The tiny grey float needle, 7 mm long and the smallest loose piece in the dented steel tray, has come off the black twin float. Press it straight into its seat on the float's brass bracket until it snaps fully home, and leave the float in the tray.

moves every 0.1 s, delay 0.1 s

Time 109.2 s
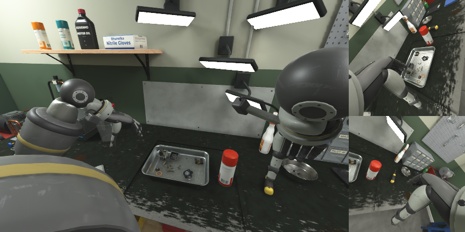C525 R553553304500600500577500564081t513490603i518589604m503590605r489590602l476588586e591511232 L459568349500600500423500436080t513510603i518411604m503411605r489410602l476412586e402581298

hold
Lm500501500
Li498500500m500516499r500509501l500502501
Li497500500m500537488r500536496l502520506
Li496500500m501547468r502554473l505545497
Li497500500m502536463r502544457l506552473
Lm501516473r502521462l504533460
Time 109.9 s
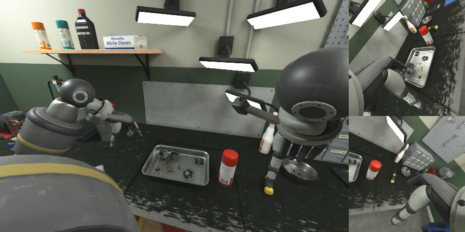C525 R553553304500600500577500564081t513490603i518589604m503590605r489590602l476588586e591511232 L459568349500600500423500436062t513510603i514411604m504459577r491463578l481457583e402581298

Li499500500m501504488l501511468
Lm500501494l500500487
Lm500500496r500499495l500500496
L502501501500499500500t500497501i500503501m500500497l501499498
L504502503500498500500t500493501i500507501
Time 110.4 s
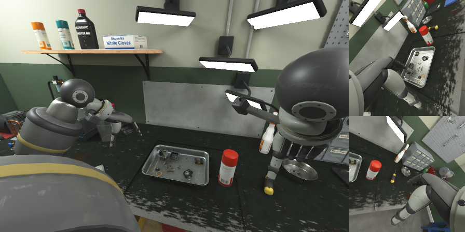C525 R553553304500600500577500564081t513490603i518589604m503590605r489590602l476588586e592511232 L459569349500600500424500436060t513510603i513412604m505463563r491466556l482468551e402581298

L508504507500496500500t500491499i500510498
L513506512501493499500t500489494i500510493
L518509516501489499500t500489489i500510489
L522511518501486499500t500489488i500509489
L525512519501484498500t500490491i500509493
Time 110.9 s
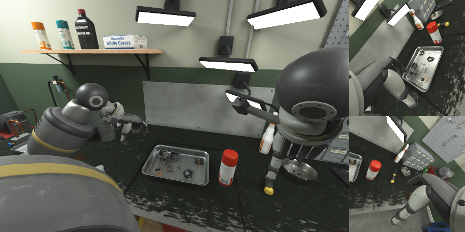C525 R553553304500600500577500564081t513490603i518589604m503590605r489590602l476588586e592511232 L468573356501600501435501424034t513493595i513429595m505463562r491466555l482467550e403578303

L525513520501482498500t501490496i501509497
L524514520501482498500t501490498i501510499
L524514520501482498500t501490500i501510500
L524514520502481498500t501491500i501510500
L524514520502481499500i501505500
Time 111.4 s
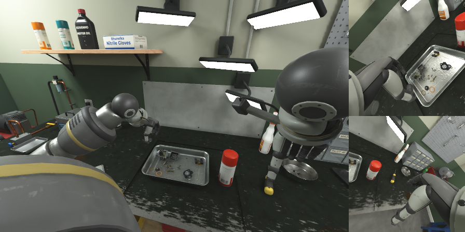C525 R553553304500600500577500564081t513490603i518589604m503590605r489590602l476588586e592511232 L481580368504600504465505406012t514478591i514444592m505463562r491466555l482467550e406571313

L524515519501482498500t500496500i500504500
L524516519501482498500t500501500e513463528
L523516518501482498500t500499498i501508497m500500499r500500499l500500499e515452529
L521516517501483498500t500502500i500501500m500500501r500501500l500501500
L519516518501483498500t500498500m500500501e532423528
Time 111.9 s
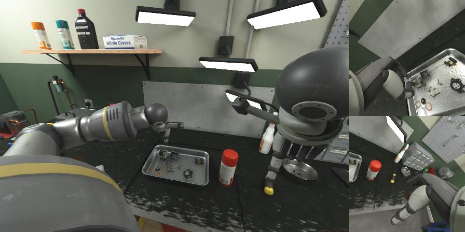C525 R553553304500600500577500564081t513490603i518589604m503590605r489590602l476588586e591511232 L494589378504600507499507400005t514475590i515451590m505464562r491466555l482467550e415547329

Re501502500 L519518518501482498500t500495499i500503499m500500499e547424527
L522520517501481498500t501488495i502510495m500500497r500500498l500500498e558447523
L523521516501482498500t500499500i500499500m500499500r500499500l500499500e558469519
L521522516501482498500m500500501
L520523515501482498500l500500501
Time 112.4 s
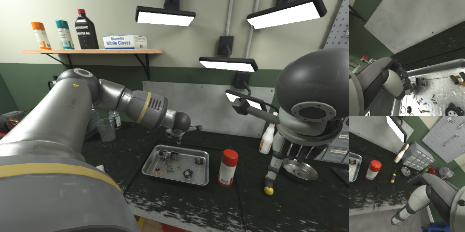C525 R554553304500600500577500564081t513490603i518589604m503590605r489590602l476588586e592511232 L506601388504599510533508406001t515470589i515451590m505463562r492466555l482467550e445521341

L518525514501482498500e552502510
L517527514502482498500e550507507
L515528512502483498500
L512529509501485498500
L508529507500488499500
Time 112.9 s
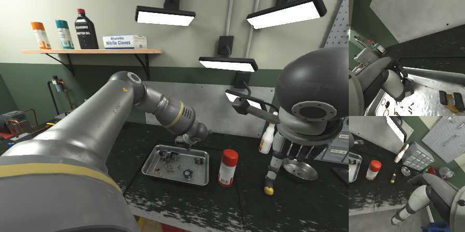C525 R553553304500600500577500564081t513490603i518589604m503590605r489590602l476588586e592511232 L514616395504599514562509422004t514473590i515448591m505463562r492466555l482467550e470526345

L506525505500492500500
L504519503501495500500
L502513501
L500510500
L500507500
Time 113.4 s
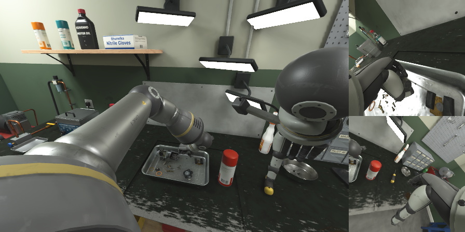C525 R553553304500600500577500564081t513490603i518589604m503590605r489590602l476588586e592511232 L516626396503599515569509428004t514473590i515448591m505463562r492466555l482467550e478534344

L500504500
hold
hold
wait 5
L500501501500498500500
L501503501500497500500
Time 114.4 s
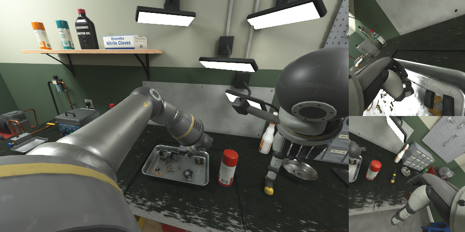C525 R553553304500600500577500564081t513490603i518589604m503590605r489590602l476588586e592511232 L516627396503599515569509428004t514473590i515448591m505463562r492466555l482467550e479534344

L501507502500496500500
L500510503500496500500
L501511502500496500500
L501510501500497500500
L500508501500498500500
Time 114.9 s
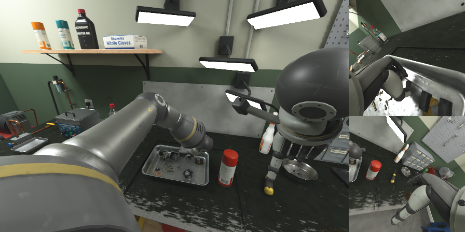C525 R553553304500600500577500564081t513490603i518589604m503590605r489590602l476588586e592511232 L517632397501599515574509434004t514473590i515448591m505463562r492466555l482467550e483539344

L500505501
hold
L500501500
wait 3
Lt500496500i500503500
Lt500494500i500504500
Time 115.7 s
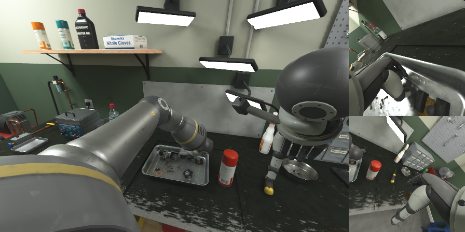C525 R553553304500600500577500564081t513490603i518589604m503590605r489590602l476588586e592511232 L516634398501599515575509434004t514473590i515448591m505463562r492466555l482467550e483540344

Li500505500
Li500505500
Lt500497500i500505500
Li501505500
Lt500499500i500501500
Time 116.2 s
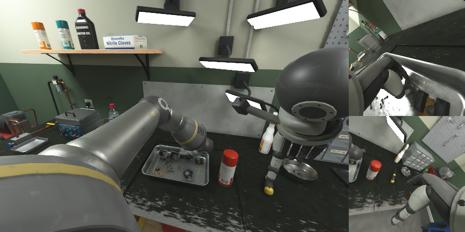C525 R553553304500600500577500564081t513490603i518589604m503590605r489590602l476588586e592511232 L516633398501599515575509434000t514467591i516455592m505464562r492466555l482467550e483540344

Lt501499498i501502498r500500499
L500500500m500500498r500500498l501499498
L500498500t501497498i501503498m500500497
L500497500i500503499r500500498
L500497500m500500498r500500498l500500498
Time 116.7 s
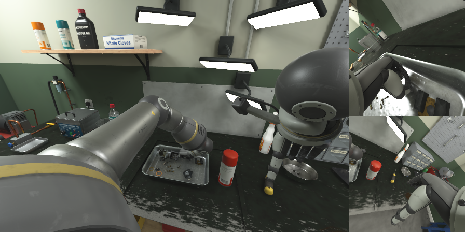C525 R553553304500600500577500564081t513490603i518589604m503590605r489590602l476588586e592511232 L516633398501599515575509434000t515467590i516455591m505464560r492466554l482466548e483540344

L500496500m500500498r500500498
L500494500
L501492500
L502490499500501500500
L502489498500504499500
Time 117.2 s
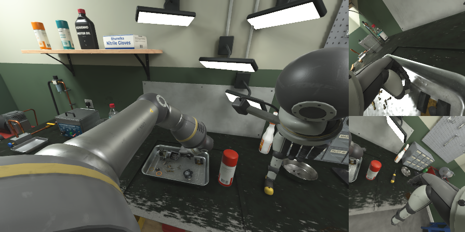C525 R553553304500600500577500564081t513490603i518589604m503590605r489590602l476588586e592511232 L517630397501599515575509434000t515467590i516456592m505464557r492466552l482467547e482537344

L503489497500509499500
L505491496500513499500
L506492495500516499500
L506494494500517499500
L507495494500518498500
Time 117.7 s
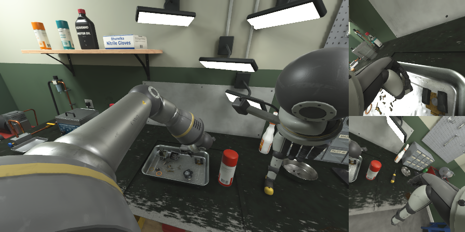C525 R553553304500600500577500564081t513490603i518589604m503590605r489590602l476588586e592511232 L519624395506599514558508419000t515467590i516456592m505464557r492466552l482467547e475531345

L508497494500518498500
L509498493500518498500
L509499493500518498500
L508500493501518498500
L508501493501518499500
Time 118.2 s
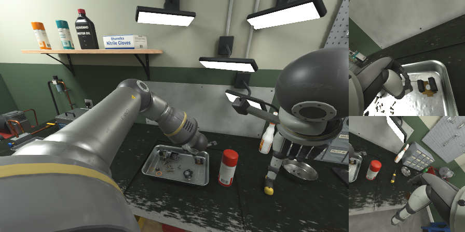C525 R553553304500600500577500564081t513490603i518589604m503590605r489590602l476588586e592511232 L524623392514598511528507404000t515467590i516456592m505464557r492466552l482467547e468528345

L509502494500518499500
L508503494500517498500
L508504494500514498500
L507505494500509499500
L505506495
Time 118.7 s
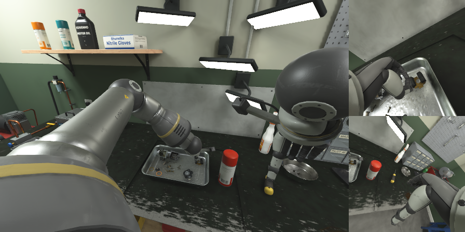C525 R553553304500600500577500564081t513490603i518589604m503590605r489590602l476588586e592511232 L529625388519598506498507400000t515467590i516456592m505464557r492466552l482467547e465529345

L504507497
L502506499
L501505499
L501503500
L501503500
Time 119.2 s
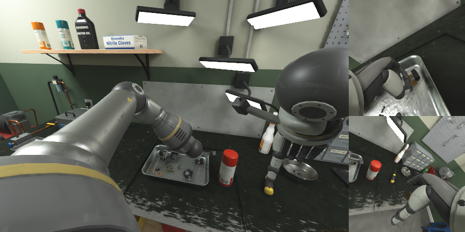C525 R553553304500600500577500564081t513490603i518589604m503590605r489590602l476588586e592511232 L530628386520598506496507400000t515467590i516456592m505464557r492466552l482467547e467531345

hold
hold
hold
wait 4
L500501501499499499500
L501503502499497498500
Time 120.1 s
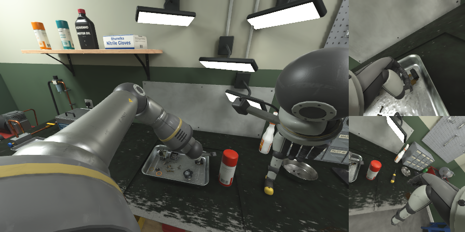C525 R553553304500600500577500564081t513490603i518589604m503590605r489590602l476588586e592511232 L531628386520598506497507400000t515467590i516456592m505464557r492466552l482467547e467532345

L502505502499497498500
L503507502499497498500
L502506501
L501505501
L500503500
